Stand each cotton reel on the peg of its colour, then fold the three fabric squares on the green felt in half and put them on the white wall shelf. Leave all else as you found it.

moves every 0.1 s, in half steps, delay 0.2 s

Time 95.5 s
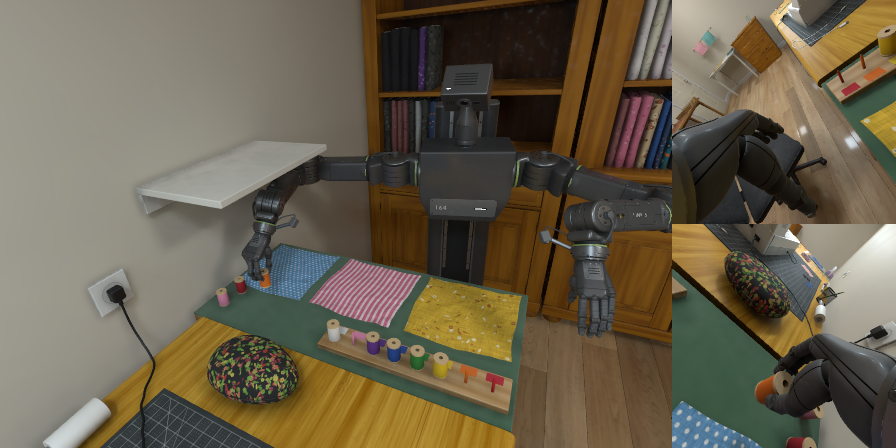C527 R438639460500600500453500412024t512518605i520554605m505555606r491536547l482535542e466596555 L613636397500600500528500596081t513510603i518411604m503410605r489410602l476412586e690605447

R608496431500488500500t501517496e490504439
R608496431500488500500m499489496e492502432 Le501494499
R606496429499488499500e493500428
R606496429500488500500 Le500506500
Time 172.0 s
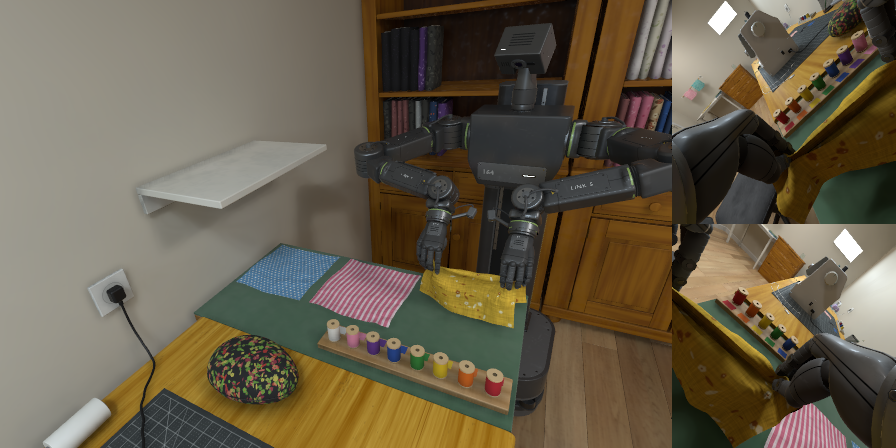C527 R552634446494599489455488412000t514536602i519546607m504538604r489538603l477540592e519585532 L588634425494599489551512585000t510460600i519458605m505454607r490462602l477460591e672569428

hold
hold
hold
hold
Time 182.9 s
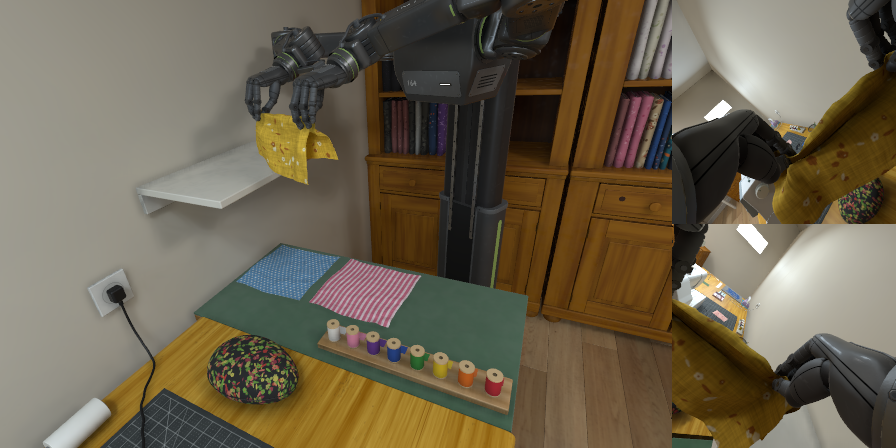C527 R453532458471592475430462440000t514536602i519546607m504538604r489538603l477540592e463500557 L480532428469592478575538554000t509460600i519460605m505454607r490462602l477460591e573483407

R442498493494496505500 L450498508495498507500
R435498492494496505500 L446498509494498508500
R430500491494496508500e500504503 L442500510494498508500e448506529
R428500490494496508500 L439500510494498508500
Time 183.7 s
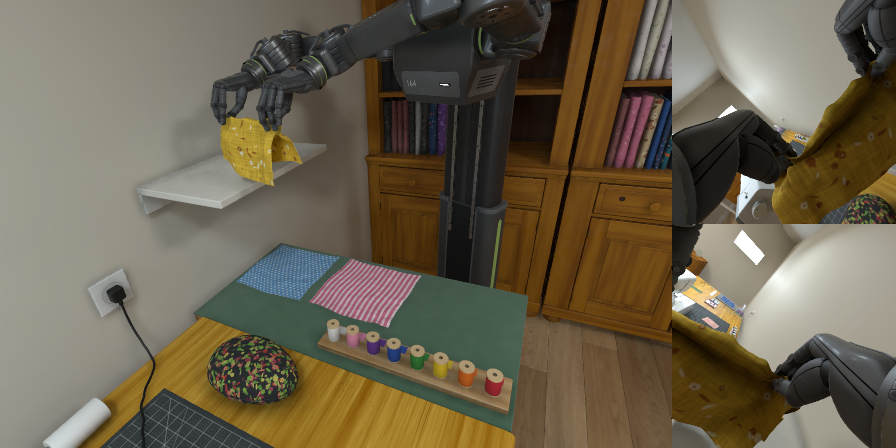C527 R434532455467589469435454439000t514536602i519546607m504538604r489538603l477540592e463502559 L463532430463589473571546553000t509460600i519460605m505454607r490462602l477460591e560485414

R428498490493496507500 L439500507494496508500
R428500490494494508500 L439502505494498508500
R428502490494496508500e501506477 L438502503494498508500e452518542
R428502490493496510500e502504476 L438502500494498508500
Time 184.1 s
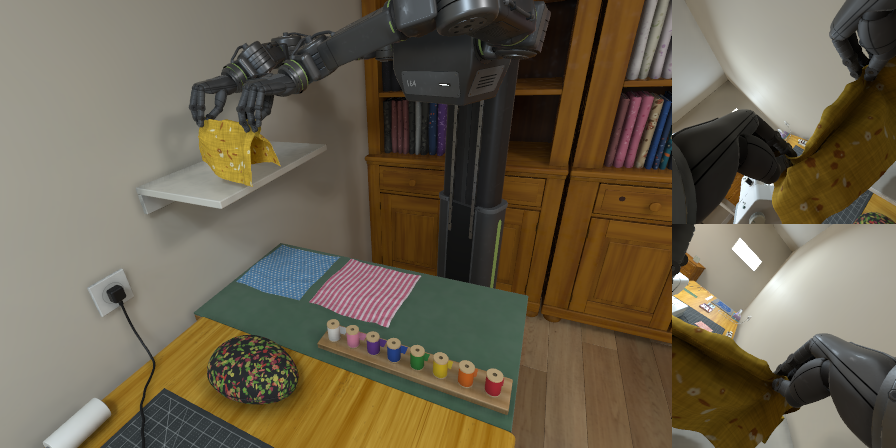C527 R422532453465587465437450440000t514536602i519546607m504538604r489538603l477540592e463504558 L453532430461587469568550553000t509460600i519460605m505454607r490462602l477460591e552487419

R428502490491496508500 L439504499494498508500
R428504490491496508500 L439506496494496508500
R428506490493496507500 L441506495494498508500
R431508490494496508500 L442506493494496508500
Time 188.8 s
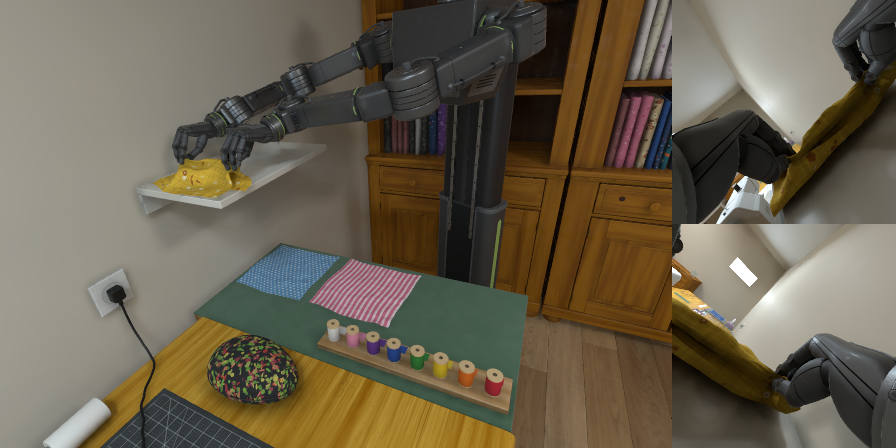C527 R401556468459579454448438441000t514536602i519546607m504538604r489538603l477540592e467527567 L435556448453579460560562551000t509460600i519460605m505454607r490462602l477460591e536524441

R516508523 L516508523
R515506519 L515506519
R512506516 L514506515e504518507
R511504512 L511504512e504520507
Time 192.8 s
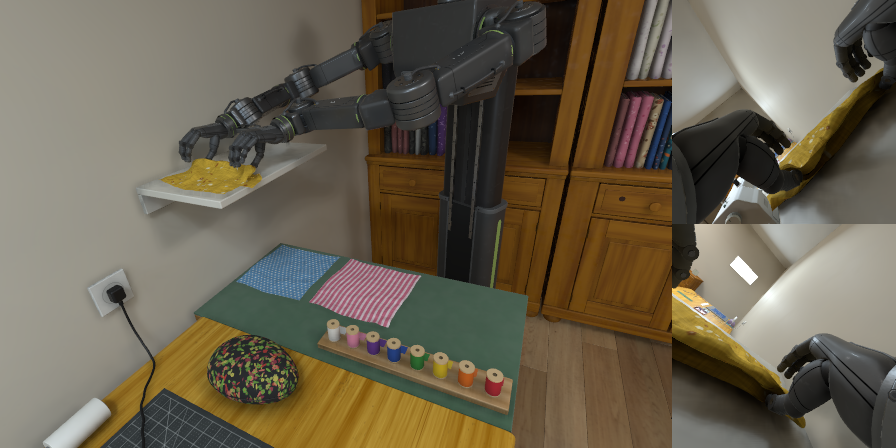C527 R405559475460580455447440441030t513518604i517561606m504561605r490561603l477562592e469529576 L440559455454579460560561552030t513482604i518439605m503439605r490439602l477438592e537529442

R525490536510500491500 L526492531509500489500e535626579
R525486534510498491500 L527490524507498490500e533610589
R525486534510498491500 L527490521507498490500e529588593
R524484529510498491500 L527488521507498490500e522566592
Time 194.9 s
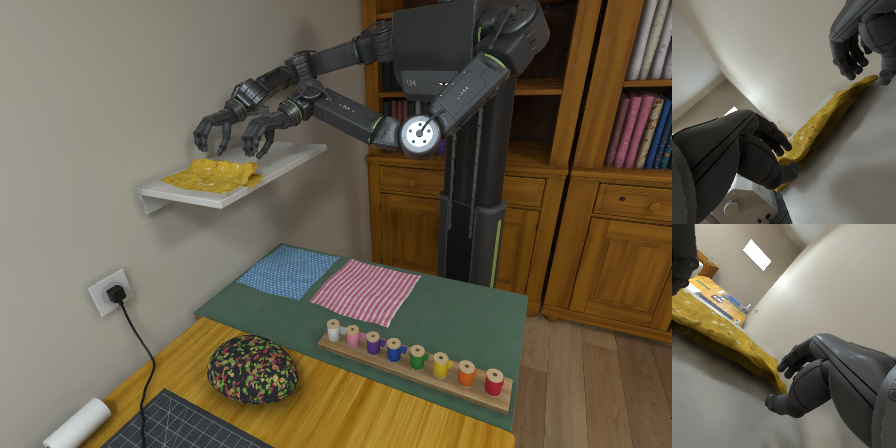C527 R413556487469588464441453434030t513518604i517561606m504561605r490561603l477562592e469518586 L445555465461586468567550555019t513474603i518444605m503442605r490442602l477440592e545554463

L480510478494504508500e493482474
L482518481i500499500e492484480
L486522485e494486484
L491520487e493486487
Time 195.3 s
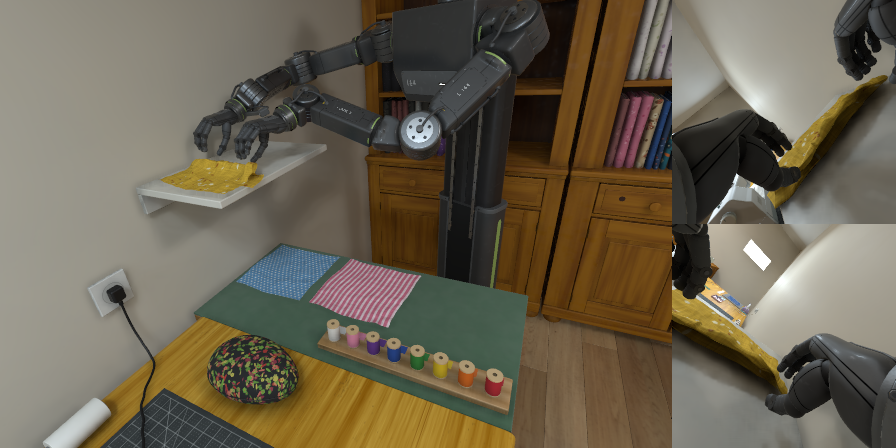C527 R413556487469588465441453434030t513518604i517561606m504561605r490561603l477562592e469518586 L441556461456583466566555551023t512478604i518443606m503442605r490442602l477440592e544551458

L495516491e492486488
L497508494
hold
hold
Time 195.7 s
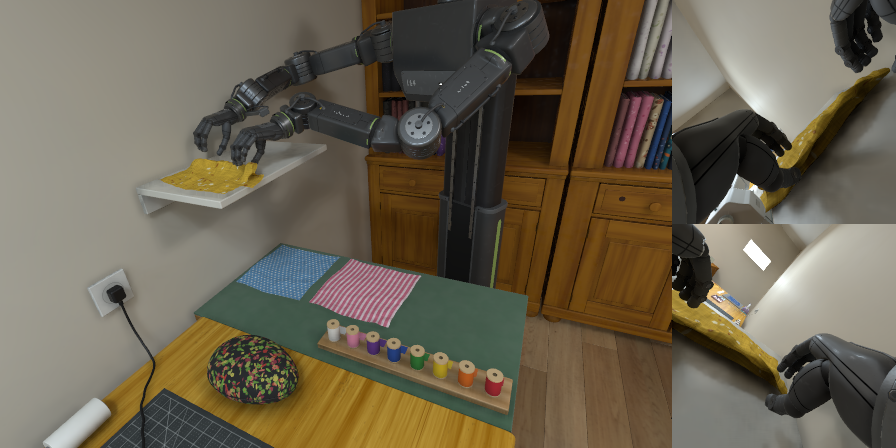C527 R412556487469588464441453434030t513518604i517561606m504561605r490561603l477562592e469518587 L439559459455583466565556551024t512479604i518443605m503442605r490442602l477440592e543549456

hold
Lt500497500i500503500m500503500r500503500l500503500
Lt500495500i500505500m500506500r500505500l500505500
Li500505500r500505500l500505500
Lt500496500i500506500m500506500r500505500l500506500
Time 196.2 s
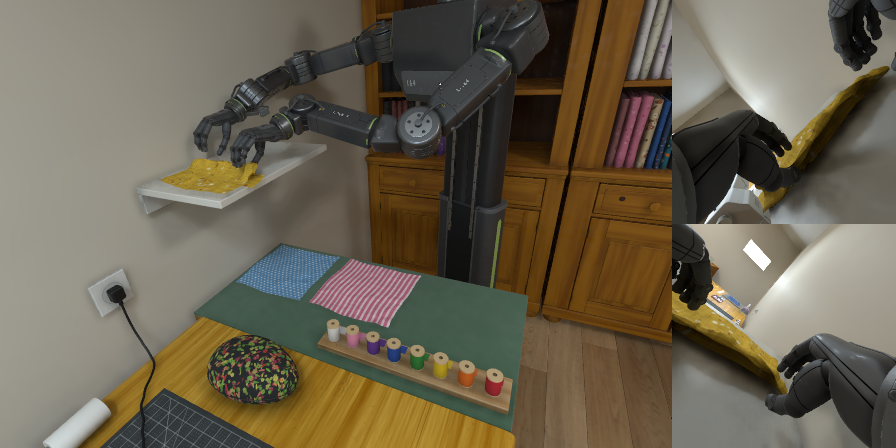C527 R413556487469588464441453434030t513518604i517561606m504561605r490561603l477562592e469518587 L439560459455583466565556551021t512478604i518444605m503444606r490444602l477442592e543549455

Lt500496500i500506500m500506500r500505500l500506500
Lt500496500i500506500m500506500r500505500l500506500
Lt500496500i500506499m500506499r500506500l500506500
Lt500496500i500506499m500506499r500506500l500506500
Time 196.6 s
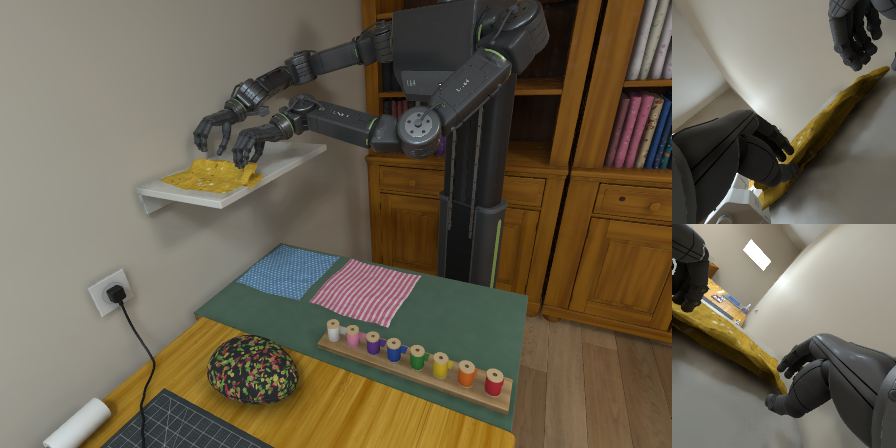C527 R413556487469588464441453434030t513518604i517561606m504561605r490561603l477562592e469518587 L439560459455583466565556551009t512472604i518451606m503451606r490450602l477449592e543549455

Lt500496500i500505500m500506500r500506500l500506500
Lt500496500i500504500r500506500l500506499
Lt500495500i500505499m500505500r500506500
Lt500493499i500505498l501503500
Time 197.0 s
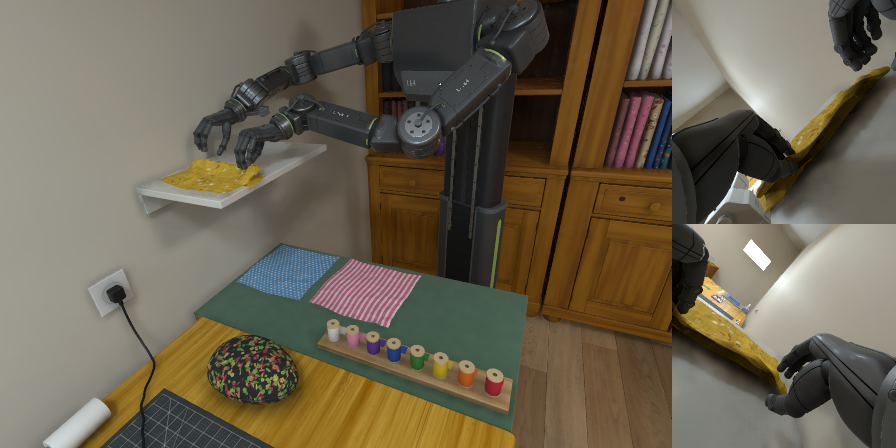C527 R413556487469588464441453434030t513518604i517561606m504561605r490561603l477562592e469518587 L439560459455583466565556551000t512469605i518456606m503458606r490457603l476456592e543549455

Lt500492499
Lt501490497i499506498m501504498
Lt501484494i498509497m501506497
Lt502478491i498513495m501508496
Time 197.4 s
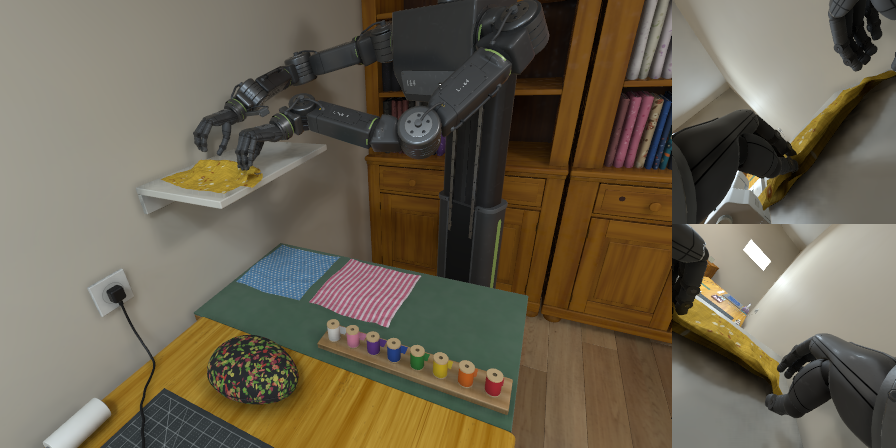C527 R413556487469588464441453434030t513518604i517561606m504561605r490561603l477562592e469518587 L439560459455583466565556551000t513468606i518457606m503460607r490462603l477460592e543549455

hold
Lm501507496
Li498512495
Lt501478491
hold
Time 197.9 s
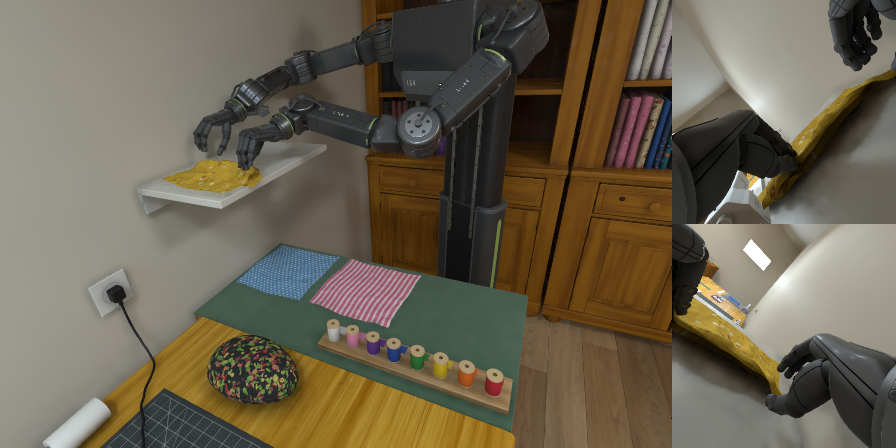C527 R413556487469588464441453434030t513518604i517561606m504561605r490561603l477562592e469518587 L439560459455583466565556551000t513467605i519458605m503462606r490462603l477460592e543549455

hold
L506498500
L507498505501500499500e496492496
L510500507e493488493
L511500512502500496500e492486491
L515502516503498494500e493486493
L518502519503498494500e493488495
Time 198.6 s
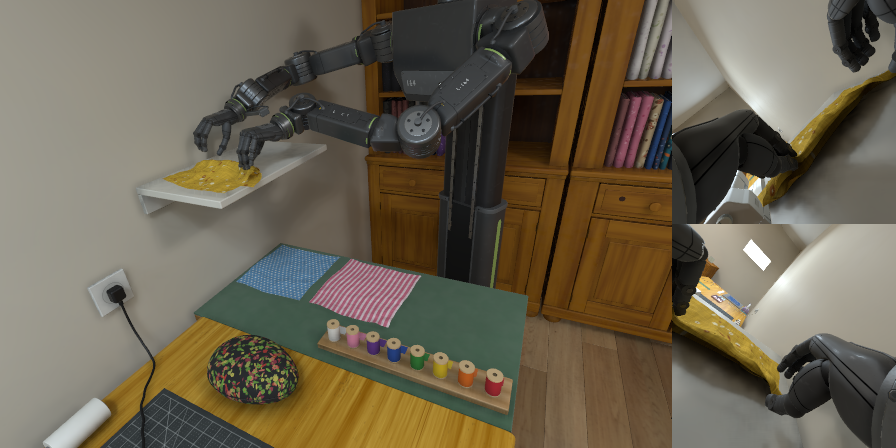C527 R413556487469588464441453434030t513518604i517561606m504561605r490561603l477562592e469518587 L439560460456583466566555551000t513467605i519458605m503462606r490462603l477460592e543548454

L517500522504498496500e493488498
L517500522504498496500e493490498
L517500522504498496500e493490498
L517502522503498494500
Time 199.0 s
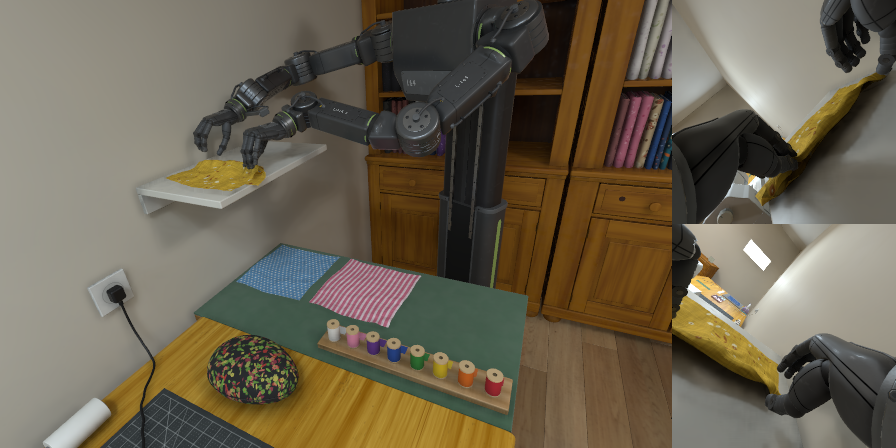C527 R413556487469588464441453434030t513518604i517561606m504561605r490561603l477562592e469518587 L441560463459585467567553553000t513467605i519458605m503462606r490462603l477460592e542546453

L517500522503498494500e499510520
L517500522505498493500e505526538
L516500520e512536549
L516502518504498496500e512534549
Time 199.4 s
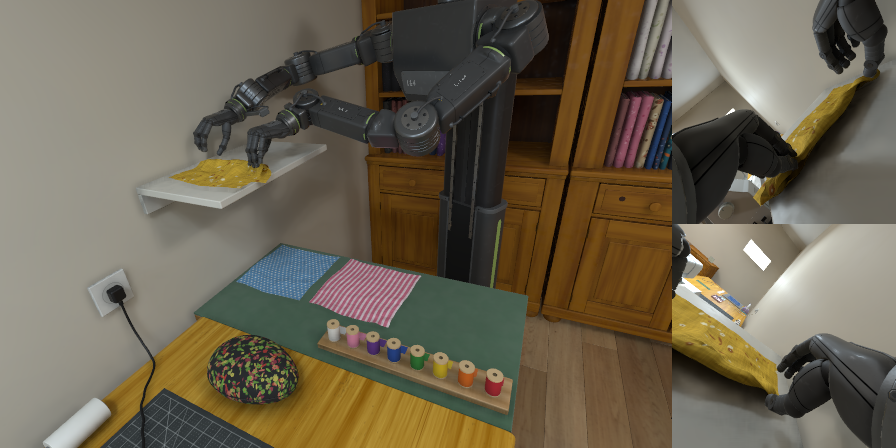C527 R412556487469588465441453434030t513518604i517561606m504561605r490561603l477562592e469518587 L444561467461587469568550554000t513467605i519458605m503462606r490462603l477460592e542547455

L515502513503498497500e510526540
L511502509e506516530
hold
hold
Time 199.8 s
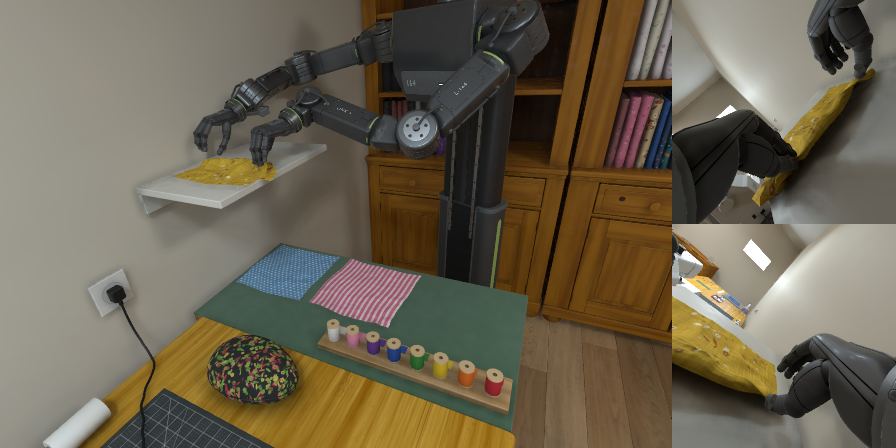C527 R413555487469588464441453434030t513518604i517561606m504561605r490561603l477562592e469518586 L445561469464588470568547556000t513467605i519458605m503462606r490462603l477460592e544552461

hold
L506498500500500500500
hold
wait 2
L503496497
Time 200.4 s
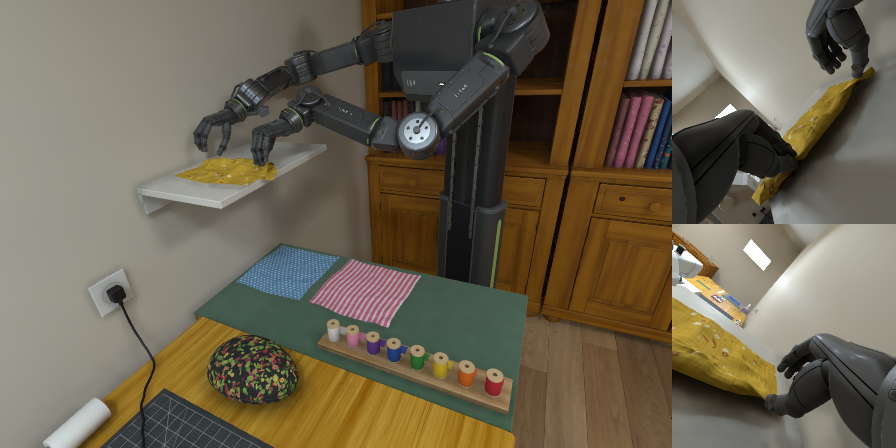C527 R413556487469588464441453434030t513518604i517561606m504561605r490561603l477562592e469518586 L446561470464588470568547556000t513467605i519458605m503462606r490462603l477460592e544553462

L502492496
L499486493500502500500
L498482489500504500500e492486486
L496478487e491482478
L496476487500504500500e490478474
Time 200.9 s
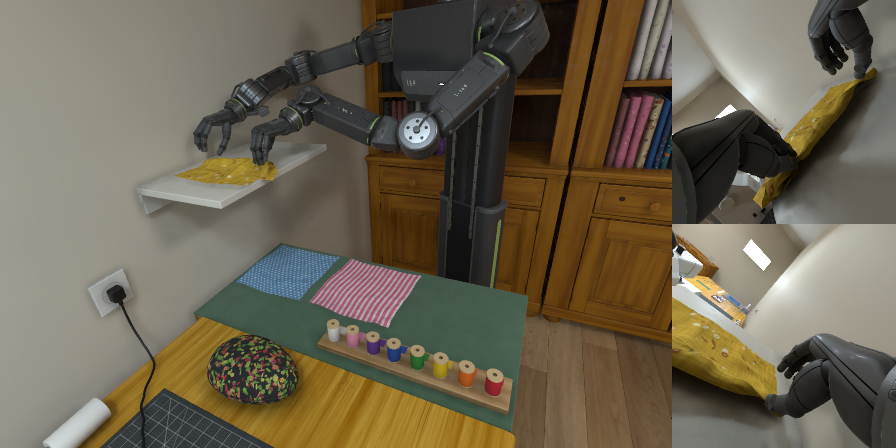C527 R413556487469588464441453434030t513518604i517561606m504561605r490561603l477562592e469518586 L445560469464588470569547556000t513467605i519458605m503462606r490462603l477460592e544552462

L496476484501504501500e490478474
L496476484501504501500e490476474
L496476484501504501500e490476474
L496478487500504500500e491476476
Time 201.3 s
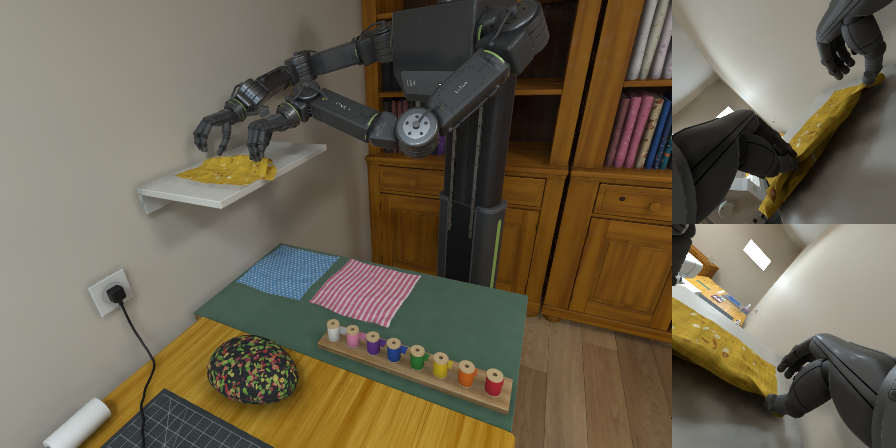C527 R413556487469588464441453434030t513518604i517561606m504561605r490561603l477562592e469518586 L444557467463588471570547554000t513467605i519458605m503462606r490462603l477460592e543550458

L498480489500504500500e491478478
L500484492e492480483
hold
hold
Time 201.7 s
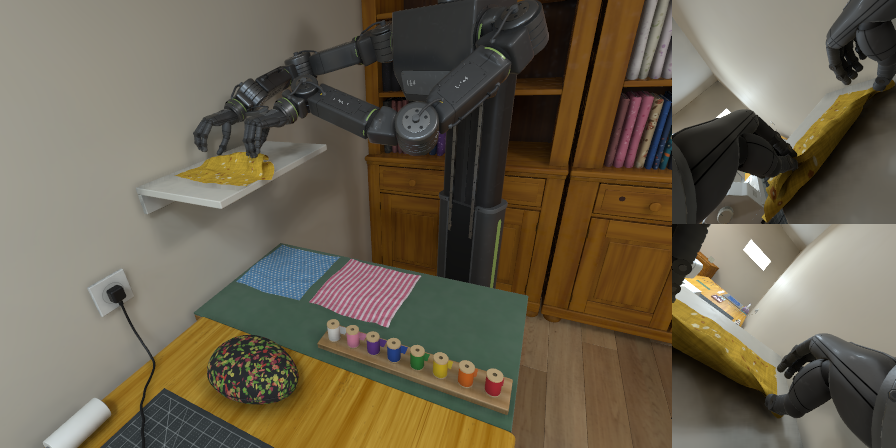C527 R413556487469588465441453434030t513518604i517561606m504561605r490561603l477562592e469518587 L443554465462588472571547553000t513467605i519458605m503462606r490462603l477460592e541546454

hold
hold
Rt500503500i500496500m500498500r500496500l500497500
R506502500t500505499i500497499m500499500
R507504502500498503500t501517496i500490498m500496499
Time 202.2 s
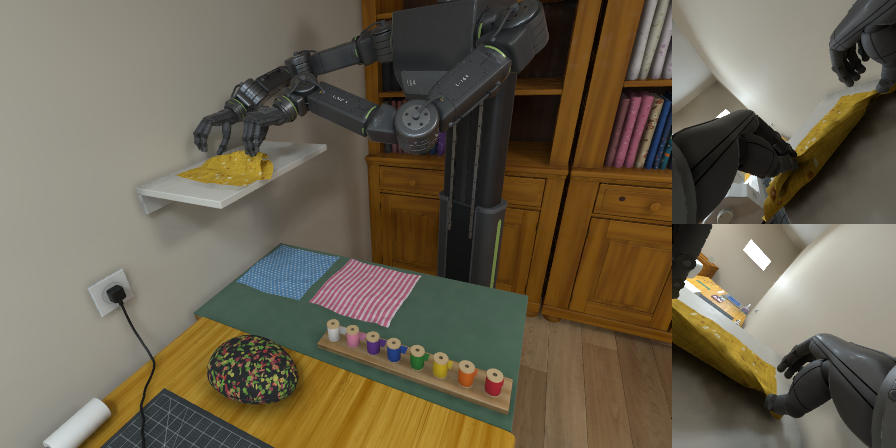C527 R413556487469588464441453434030t513518604i517561606m504561605r490561603l477562592e469518587 L443553465462588472571547553000t513467605i519458605m503462606r490462603l477460592e541545453

R510508502t500501500i500499500m500499500
R511508503t501510498i500494499m500497500 L503498500
R513510502499496501500t499494502i500503501m500499501
R513512502t500495501
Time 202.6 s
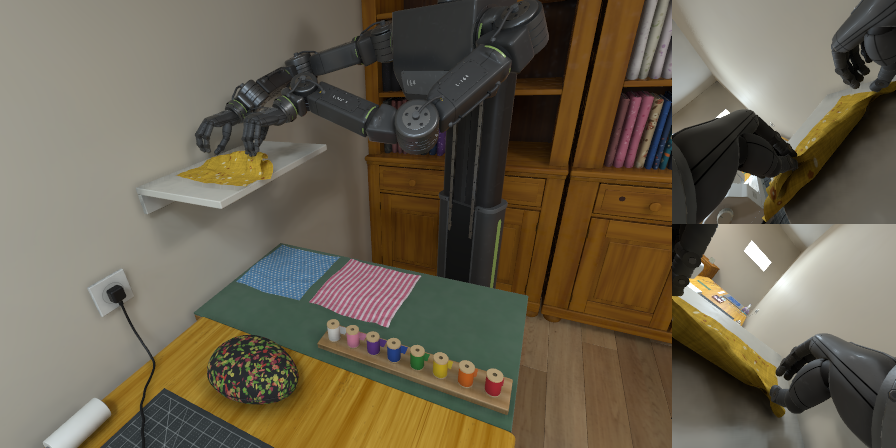C527 R413556487469588464442453434016t513527603i517555605m504558605r490557603l476559592e469518587 L443553465462588472571547553000t513467605i519458605m503462606r490462603l477460592e541545453

R511512503499496501500
R511512503497496503500
R510512499
R509514498497496503500 L504498499
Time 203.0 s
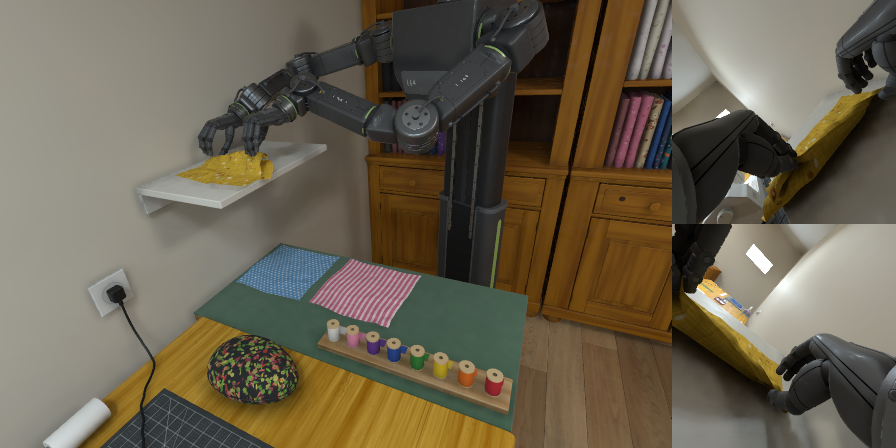C527 R414558487469588463444452433021t513523604i517557605m504557605r490557603l476559592e470519588 L443553465462588472571547553000t513467605i519458605m503462606r490462603l477460592e541545453

R506510495
R505508493
hold
hold
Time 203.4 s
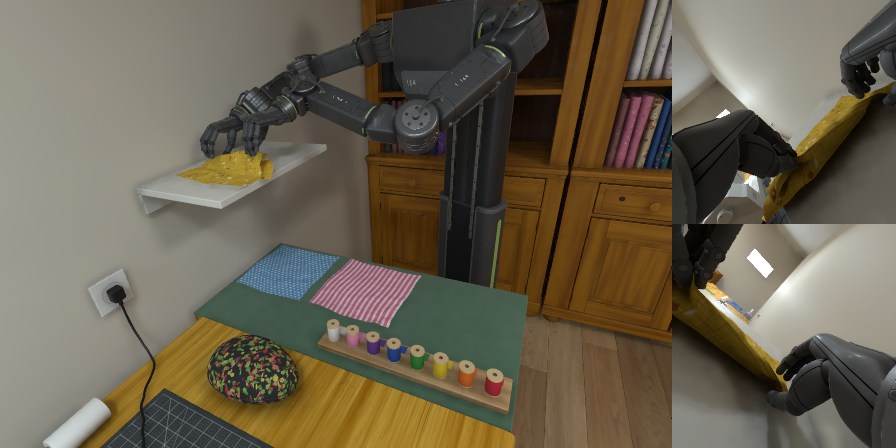C527 R415560487469587461445450433022t513522604i517557605m504557605r490557603l476559592e470521588 L443553465462588472571547553000t513467605i519458605m503462606r490462603l477460592e541545453

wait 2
Rt500504500i500495500m500495500r500495500l500495500
Rr500494500
Rt500504500i500494500m500494500r500494500l501495500
Rt500503501i500494500m500494500r500494499l501495500
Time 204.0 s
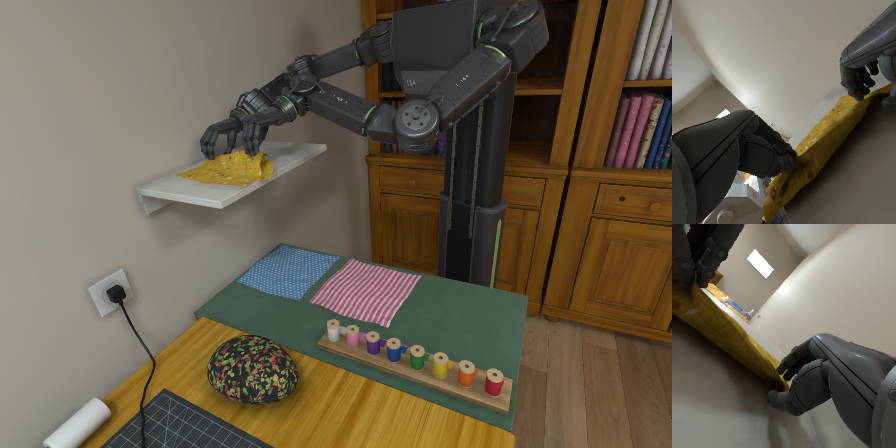C527 R415561486469587461446450433021t513522604i517556605m504556606r490556603l476558592e470522588 L443553465462588472571547553000t513467605i519458605m503462606r490462603l477460592e541545453

Rt500503501i500494500m500494500r500494500l500495500
Rt500504500i500494500m500494500r500494500l500495500
Rt500506500i500494500m500494500r500495500l500495500
Rt499507499i500494499m500494499r500494500l500495500
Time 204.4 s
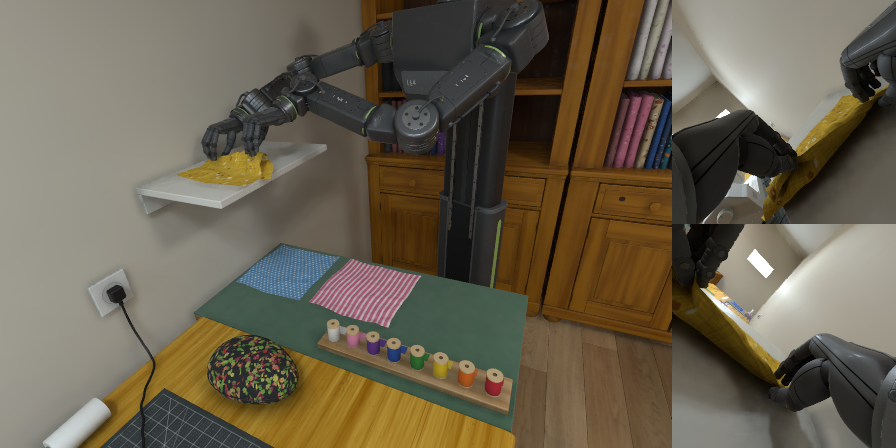C527 R415561486469587461446450433007t513527605i517547606m504547606r490547602l477551592e470522588 L443553465462588472571547553000t513467605i519458605m503462606r490462603l477460592e541545453

Ri500493498m500494499r500494500l500495500
Rt500506499m500495499r500495500l500495500
Rt500505499i500497499m500498499l500494500
Rt501513496i499493498m500497498
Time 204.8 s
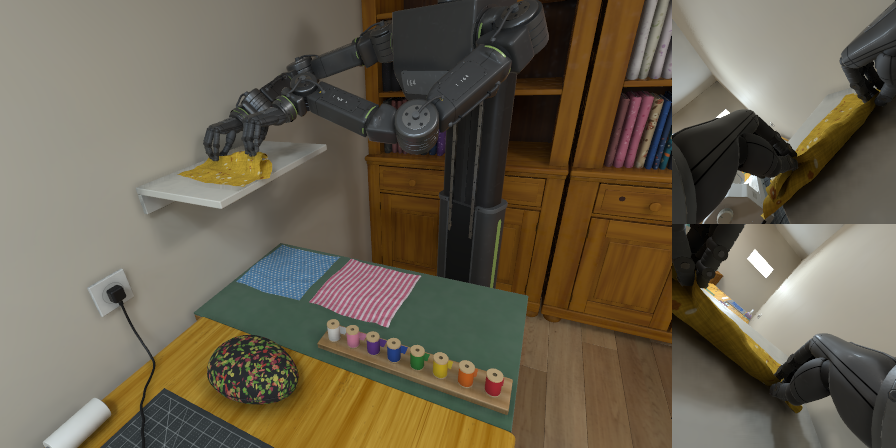C527 R415561486469587461446450433000t513531605i518543606m503543606r490541603l477546592e470522588 L443553465462588472571547553000t513467605i519458605m503462606r490462603l477460592e541545453

Rt501519493i499489496m501494497
Rt502521491i499487495m501493496
hold
Rt501523491i497488495m500492496
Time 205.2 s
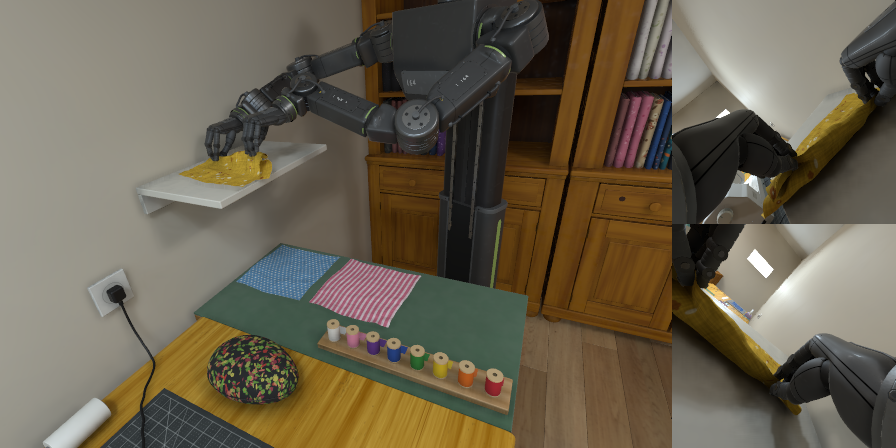C527 R415561486469587461446450433000t513531605i518544606m503542606r490539603l476540592e470522588 L443553465462588472571547553000t513467605i519458605m503462606r490462603l477460592e541545453

hold
Ri494490496
Li498513494
hold
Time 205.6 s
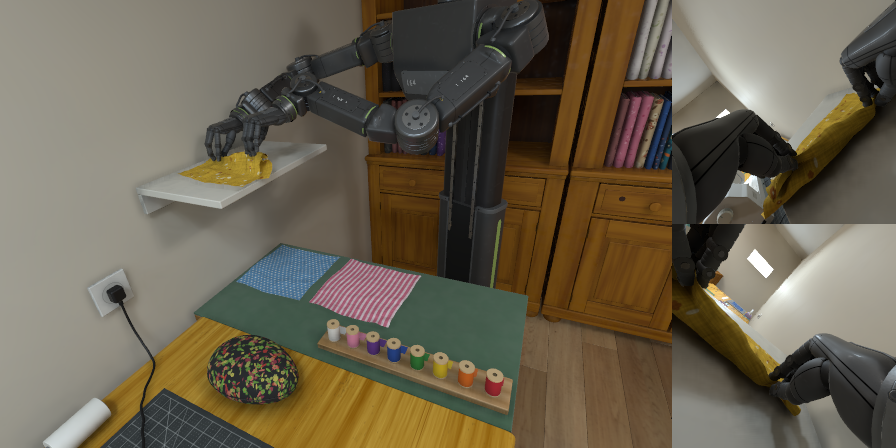C527 R415561486469587461446450433000t512532605i523541605m503542606r490538603l476540592e470522588 L443553465462588472571547553000t513467605i519458605m503462606r490462603l477460592e541545453

Ri497488495
hold
hold
R501496499 L503496497
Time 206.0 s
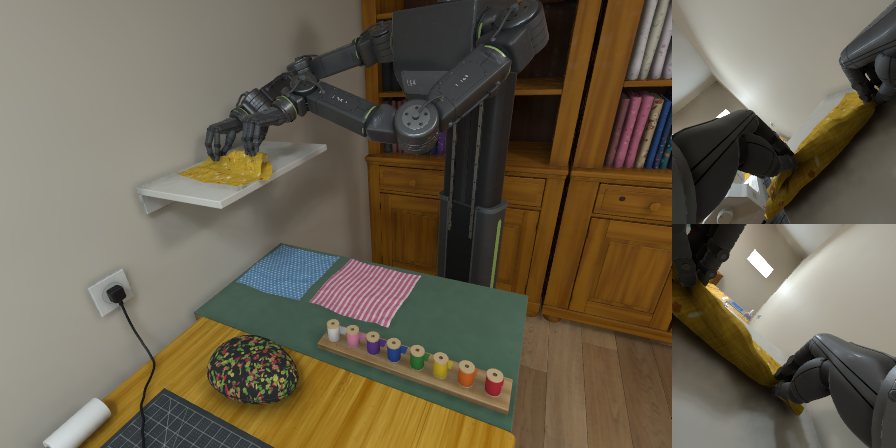C527 R415561486469587461446450433000t509532605i517542605m502543607r490538603l476540592e470522588 L443553465462588472571547553000t513466605i515456606m503462606r490462603l477460592e541545453

R499494496 L502494496
R498490491 L499492493e492486491
R495486488 L498490489e491480487
R492480486 L495486483500498500500e489474483
R489474483501500501500 L492482480e488470484
R490470480 L491480478e486468485
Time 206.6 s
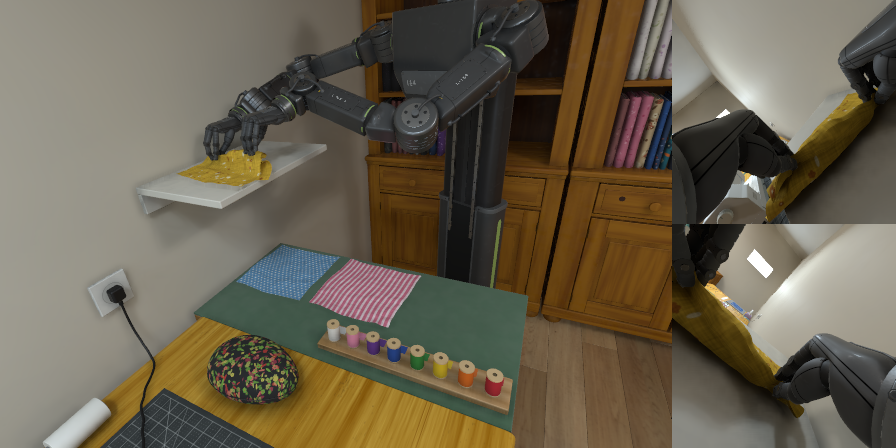C527 R414560485469587461446450433000t509532605i517542605m502543607r490538603l476540592e470521587 L442552464462588472571547552000t513466605i515456606m503462606r490462603l477460592e541544452

R487466477 L490478477500498500500e486466485
R484462474 L487476474e485460484
R483460470 L484472471500498500500e485454481
R482460468501500499500 L483472470500498500500e484448480
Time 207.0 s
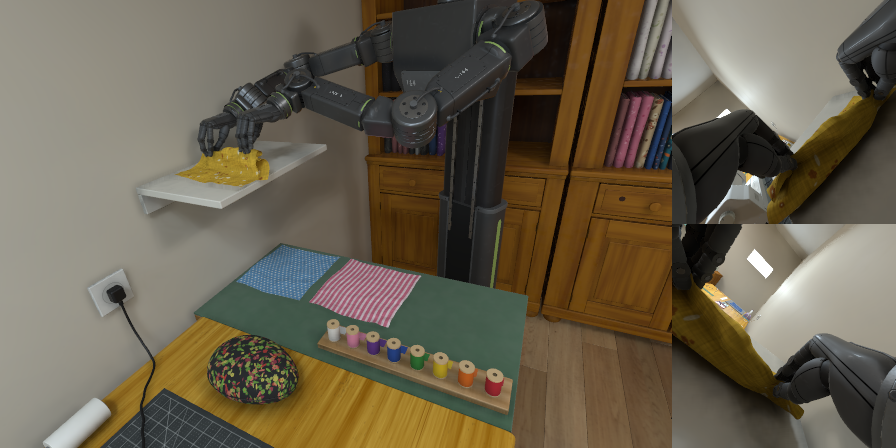C527 R412556483469587462446450432000t509532605i517542605m502543607r490538603l476540592e468519584 L440550461463588472571547553000t513466605i515456606m503462606r490462603l477460592e539539449

R482458468 L483472467500496500500e485446481
R480458467 L483472467e485444481
R480458467 L483474467e486448485
R482460465 L484474468500498500500e488446487
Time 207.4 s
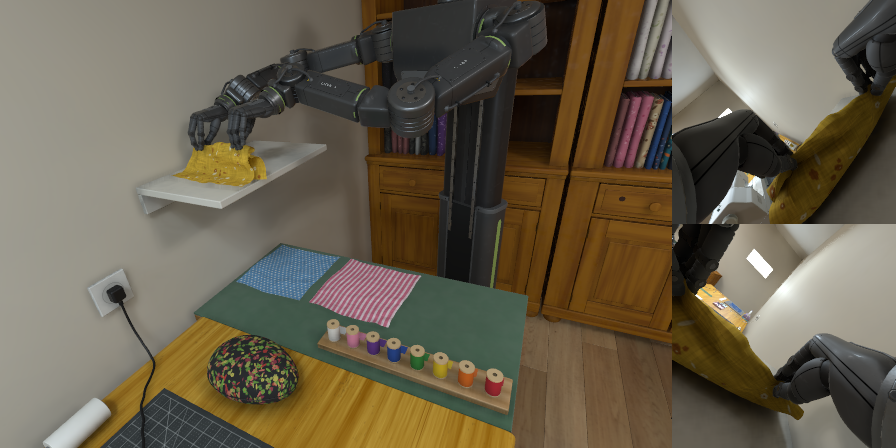C527 R409550478469587462445451432000t509532605i517542605m502543607r490538603l476540592e466515579 L437546457463588471570547554000t513466605i515456606m503462606r490462603l477460592e537532446

R480464464 L484474468500496500500e488448492
R479466462 L483474467e489448494
R478470461503500500500 L483476467e486446497
R478472458e493472439 L482476465499498501500e490450498
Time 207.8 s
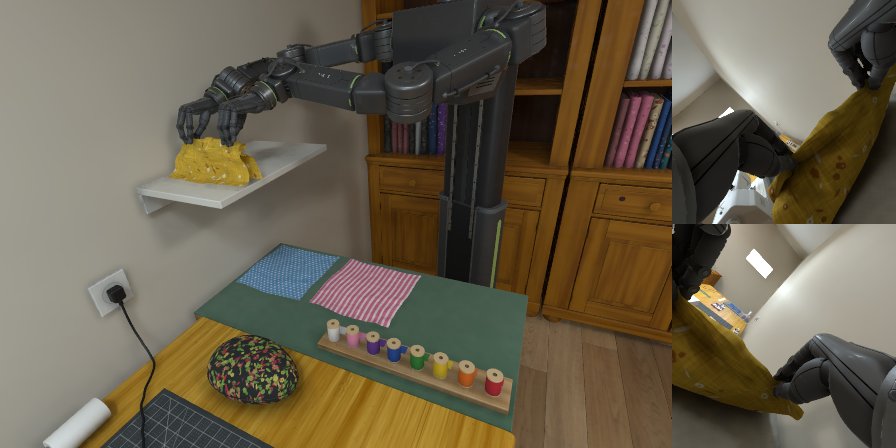C527 R405545473469587462445451432000t509532605i517541605m502543607r490538603l476540592e465512573 L434543452464589471569547555000t513466605i515456606m503462606r490462603l477460592e535524444

R476472457e496472436 L483476464500498503500e490450498
R476472457 L483476464501496501500e487450507
R478472458500502500500 L484476465e487452509
R479474459 L484476468500496500500
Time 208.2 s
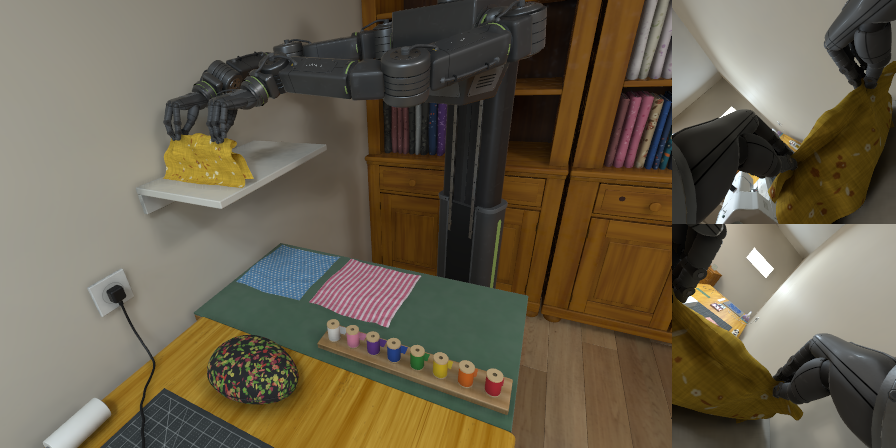C527 R401541467470588463445452431000t509532605i517541605m502543607r490538603l476540592e463508565 L431540447464588470568547556000t513466605i515456606m503462606r490462603l477460592e533517443

R480474461 L486478470
R480478464 L487480471
R483478467 L488480473
R487482471 L490484477500498500500
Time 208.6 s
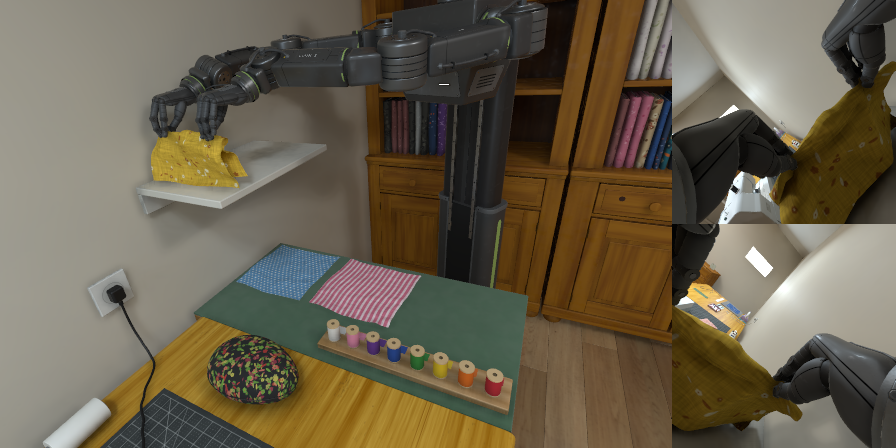C527 R397537460470588463445453432000t509532605i517541605m502543607r490538603l476540592e463505556 L428537442465588470567547558000t513466605i515456606m503462606r490462603l477460592e532510444

R491484476 L492486480
R494488481 L495490486
R496490487 L498490489
R500492492
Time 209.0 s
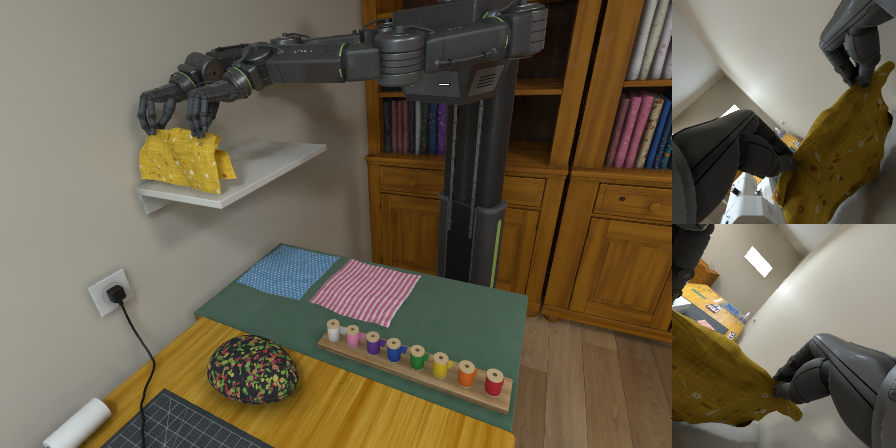C527 R394534455470588463445453432000t509532605i517541605m502543607r490538603l476540592e464504548 L425534438465589469567547558000t513466605i515456606m503462606r490462603l477460592e531508446

hold
hold
hold
hold
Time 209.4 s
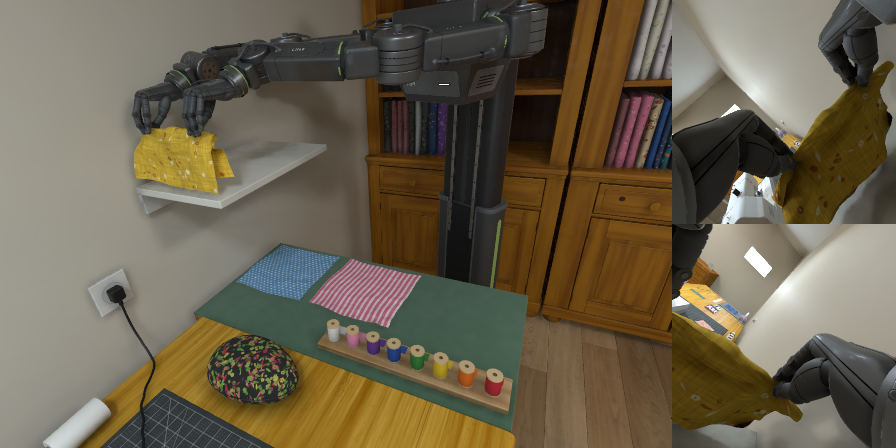C527 R392533454470588463445452432000t509532605i517541605m502543607r490538603l476540592e465504545 L424533436465588469567547558000t513466605i515456606m503462606r490462603l477460592e530508447

hold
hold
R508498500501500499500
R510498502
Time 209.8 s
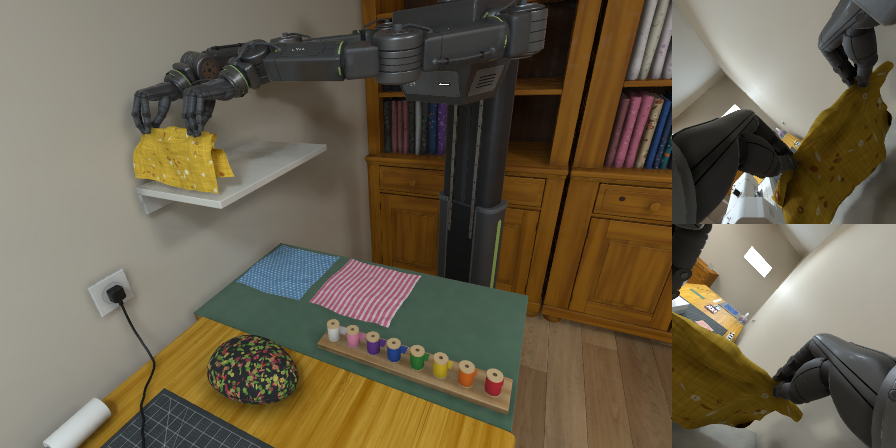C527 R392533454470588463445452432000t509532605i517541605m502543607r490538603l476540592e465504545 L424533436465588469567547558000t513466605i515456606m503462606r490462603l477460592e530508447

hold
hold
hold
hold
